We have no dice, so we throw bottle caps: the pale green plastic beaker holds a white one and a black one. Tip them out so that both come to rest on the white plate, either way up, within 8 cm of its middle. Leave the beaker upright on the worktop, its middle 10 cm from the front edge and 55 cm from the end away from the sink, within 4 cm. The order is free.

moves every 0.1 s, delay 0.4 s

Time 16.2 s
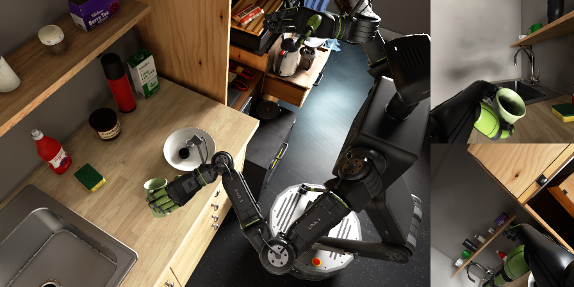C556 R548619418419504442442496581096t515488623i521606624m504606625r487607622l472604602e620645492 L460715345424564505541542581059t515490624i520416625m504416625r488418621l472419609e547711299

L501508493516493506500
L501510494516493506500
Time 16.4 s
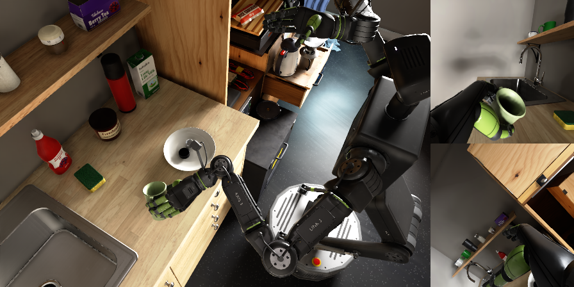C556 R548619418419504442442496581096t515488623i521606624m504606625r487607622l472604602e620645492 L460716342420559510533531589059t515490624i520416625m504416625r488418621l472419609e548710298

L501513494515494505500
L501515496510496503500
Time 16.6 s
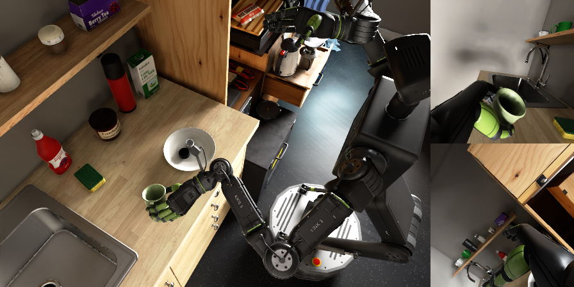C556 R548619418419504442442496581096t515488623i521606624m504606625r487607622l472604602e620645492 L460718341417554512529523593059t515490624i520416625m504416625r488418621l472419609e549711297

L500514498504498502500
L501512499
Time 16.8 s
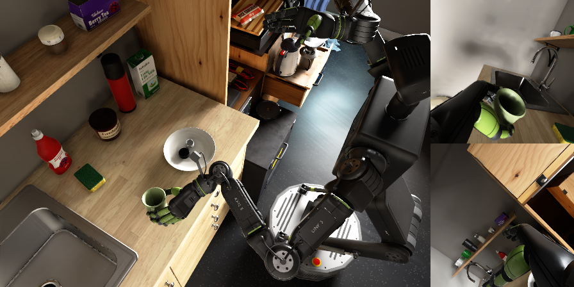C556 R548619418419504442442496581096t515488623i521606624m504606625r487607622l472604602e620645492 L459720339414549514523512597059t515490624i520416625m504416625r488418621l472419609e550713297

L501510500500500500500
L501509500
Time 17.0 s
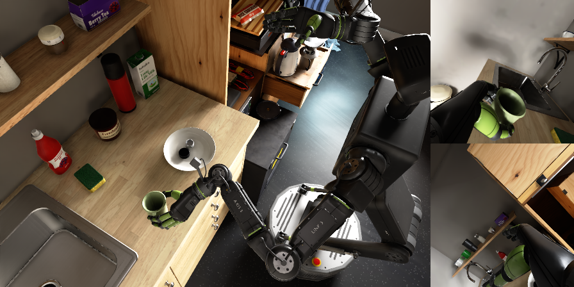C556 R548619418419504442442496581096t515488623i521606624m504606625r487607622l472604602e620645492 L459723338412545515519503598059t515490624i520416625m504416625r488418621l472419609e551714297

L502507500
L502503501
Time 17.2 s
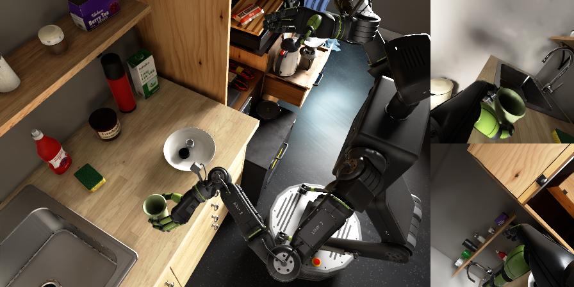C556 R548619418419504442442496581096t515488623i521606624m504606625r487607622l472604602e620645492 L459727338411543515517501598059t515490624i520416625m504416625r488418621l472419609e552715297

hold
hold
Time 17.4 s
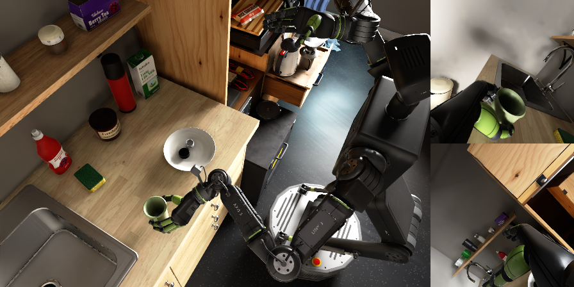C556 R548619418419504442442496581096t515488623i521606624m504606625r487607622l472604602e620645492 L459729338411544515518501598059t515490624i520416625m504416625r488418621l472419609e552716297

hold
Lt500492500i500503500m500503500r500501500
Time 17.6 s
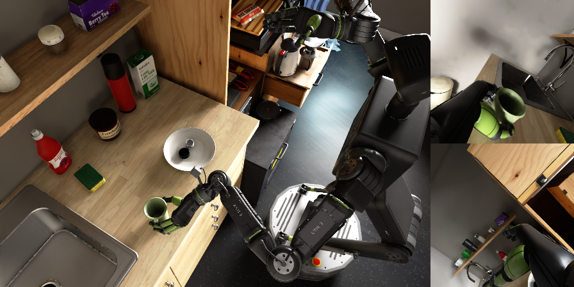C556 R548619418419504442442496581096t515488623i521606624m504606625r487607622l472604602e620645492 L459730338411543515518501598059t515490624i520416625m504416625r488418621l472419609e552716297

Lt499500500i499500500m500501500r499500500
Lt500502500i500498500m500498500r500498500l500498500
Lt500504500i500496500m500496500r500496500l500496500
Lt500507500i500493500m500493500r500491500l500491499
Li501494500
Lt500503500i501498500
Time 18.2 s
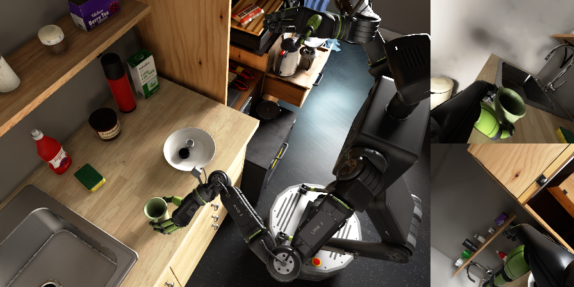C556 R548619418419504442442496581096t515488623i521606624m504606625r487607622l472604602e620645492 L459731338411544515518501598061t515491625i520415625m504416625r488417621l472419609e552716297

Ll501498500
L506496499t500512499i500489500m500488500r500488500l500490496
